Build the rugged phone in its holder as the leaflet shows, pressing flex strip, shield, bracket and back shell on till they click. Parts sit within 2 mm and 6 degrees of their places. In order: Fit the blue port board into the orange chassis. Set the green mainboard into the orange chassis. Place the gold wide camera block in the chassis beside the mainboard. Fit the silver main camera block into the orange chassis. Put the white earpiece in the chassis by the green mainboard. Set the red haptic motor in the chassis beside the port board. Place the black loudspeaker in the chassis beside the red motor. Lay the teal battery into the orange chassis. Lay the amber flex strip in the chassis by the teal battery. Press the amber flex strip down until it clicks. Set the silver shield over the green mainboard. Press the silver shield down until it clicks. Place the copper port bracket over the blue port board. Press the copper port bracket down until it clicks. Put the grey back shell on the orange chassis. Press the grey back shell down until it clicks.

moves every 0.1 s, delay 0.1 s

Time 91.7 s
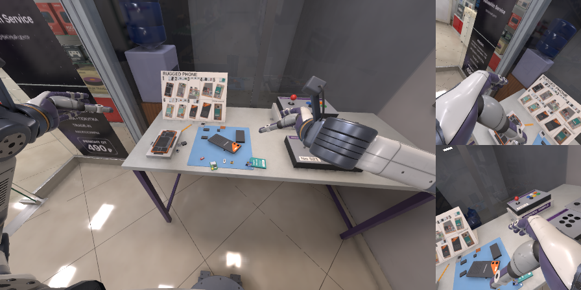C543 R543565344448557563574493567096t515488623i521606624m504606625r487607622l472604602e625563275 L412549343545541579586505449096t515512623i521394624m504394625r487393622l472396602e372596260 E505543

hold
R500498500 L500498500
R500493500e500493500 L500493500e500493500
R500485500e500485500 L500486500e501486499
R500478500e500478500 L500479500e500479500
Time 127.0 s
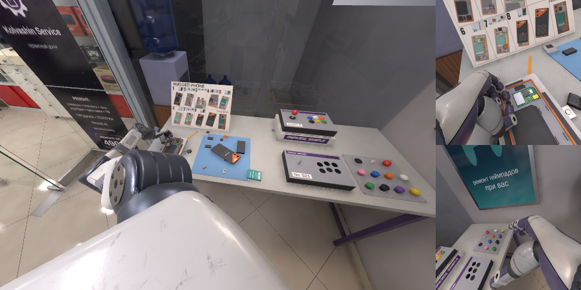C546 R617564265518557580598493482096t515488623i521606624m504606625r487607622l472604602e613562157 L425663411542591495483503402002t518467606i519442608m506457568r490458560l478459555e409600312 E557546

Lt500504501
Lt500503500
hold
hold
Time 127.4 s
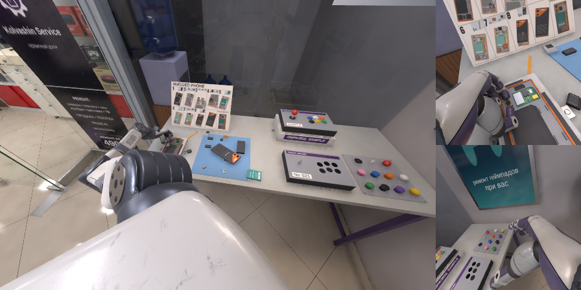C546 R617564265518557580598493482096t515488623i521606624m504606625r487607622l472604602e613562158 L425663411542591495483503402007t518470606i519439608m506457568r490458559l478460554e409600312 E557546

Lt500499500i500499500m500500501r500500501l500500501
Lt500498500
Lm500500501
Ll501500501
L500498500
L500496500
L501491497500492500500m500500502r500500502l500500501
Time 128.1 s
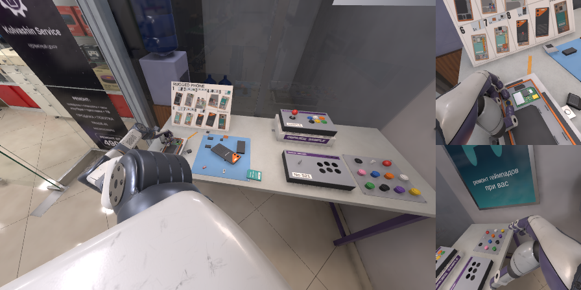C546 R617564265518557580598493482096t515488623i521606624m504606625r487607622l472604602e613562158 L425662411542591495483503402006t518468606i519438608m506457569r490458561l479460555e408599311 E557546

L504485493499482501500i499500500m500500504r500502503l500500502
L507485489499475501500t500503500i499497500m500500504r500502503e480488469
L510491489500473500500m500500503r500501503l500500502e492503469
L510497490500473500500e507525470
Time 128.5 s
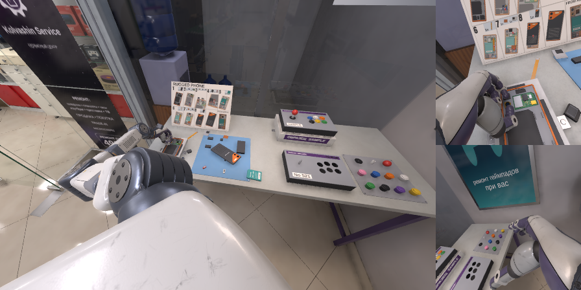C546 R617564265518557580598493482096t515488623i521606624m504606625r487607622l472604602e613562158 L427657408540591505509502400008t518469606i518437608m506457573r490460564l479460557e402597300 E557546

L510500491500473500500e517536473
L509501490500469501500m500500501r500500501l500501501e528543475
L510500489499465501500e538546481
L512500487499461501500e548548488
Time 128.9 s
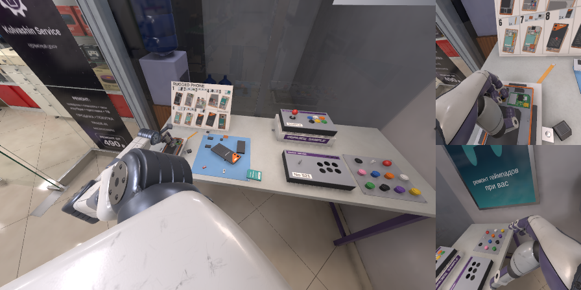C546 R617564265518557580598493482096t515488623i521606624m504606625r487607622l472604602e613562157 L431657404534592521548502412010t518471606i518435608m506457574r490460565l478460559e413613290 E557546

L514501485499455501500l501501501e557547497
L516501484498450501500e564541508
L517501484498448500500e567533520
L518501485498448500500e566523529
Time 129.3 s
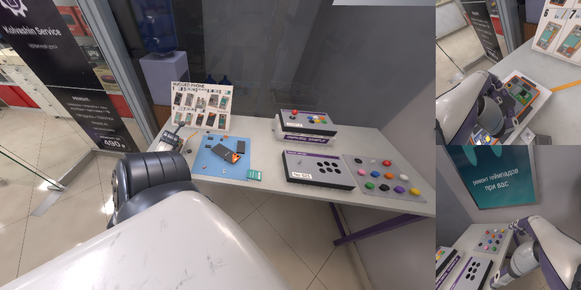C546 R617564265518557580598493482096t515488623i521606624m504606625r487607622l472604602e613562158 L436657399515592536592501460010t518471606i518435608m506457574r490460566l479461560e438630292 E557546

L518502485497447500500e564514535
L517501485497447500500e565506540
L517501486497447500500e579500540
L517501486497447499500e592490541
